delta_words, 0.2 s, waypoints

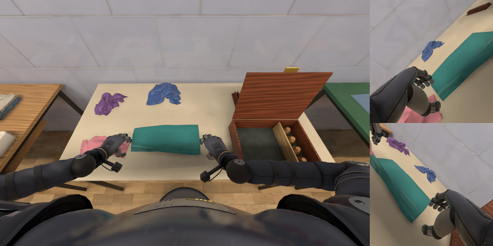R 98 586 230, -9 97 24, -35 -26 90, 50, tips 15 14 124, 21 79 125, 4 80 125, -13 80 122, -27 82 109. L -286 606 245, 5 98 18, -22 19 -96, 48, tips 15 -16 124, 21 -79 126, 4 -79 125, -13 -79 122, -28 -81 109. Base. Head 0 57. Camera 707, 0 84 54, 100 0 0

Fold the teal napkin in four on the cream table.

R away 1 tipaway 0 open 1t500500500i500499500m500500500r500499500l500500500 L right 6 down 18 away 21 tipnear 4 ccw 6 open 1t500500500i500501500m500499500r500502500l500499500 B500500500 E503501
